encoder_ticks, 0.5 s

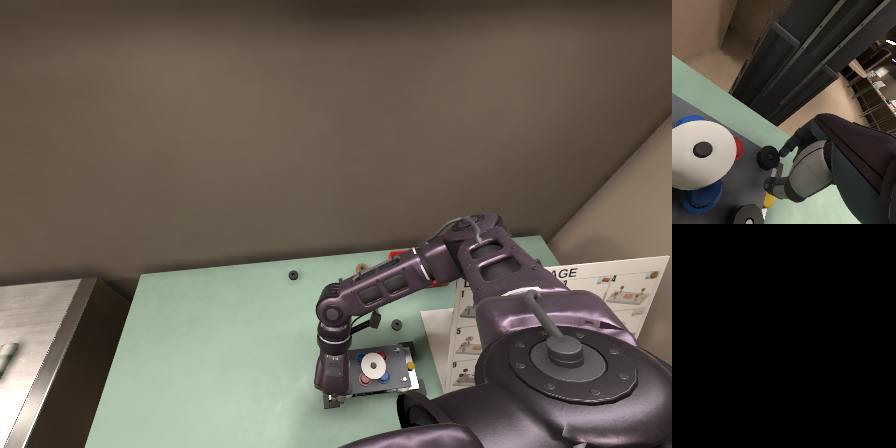R joints 48 41 -103 102 88 -59 -96, 232 -98 59, 0 0 -100, -87 48 0, 17, tips 13 19 105, 13 60 105, 5 36 62, -8 34 55, -18 33 50. Torso joints 858. Base. Camera 119 -35 753, 56 -27 -78, -44 -90 0
2596,2514,877,3213,3052,1380,957,17,13,19,105,13,60,105,5,36,62,-8,34,55,-18,33,50,858,0,0,2048

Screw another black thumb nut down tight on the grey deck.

2586,2559,872,3243,3039,1389,943,15,13,19,105,13,59,105,5,36,62,-8,34,55,-18,33,49,858,0,0,2048
